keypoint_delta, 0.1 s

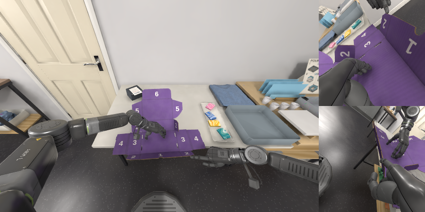R 260 607 204, -10 99 4, -94 -10 33, 0, tips 32 78 95, 24 143 97, 5 40 64, -10 38 59, -22 37 54. L -28 613 365, 2 100 1, -99 2 -11, 96, tips 16 8 123, 21 -106 124, 3 -107 125, -13 -107 122, -28 -105 102. Base. Head 0 41. Camera 1409, 0 68 73, 100 0 0

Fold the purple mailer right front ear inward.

R501503504510500495501500499t500500500i501495505m500500500r500499501l500500500 L501507498495498499495503498t500499500i500500500m503502502r500500500l500500500 B500500500
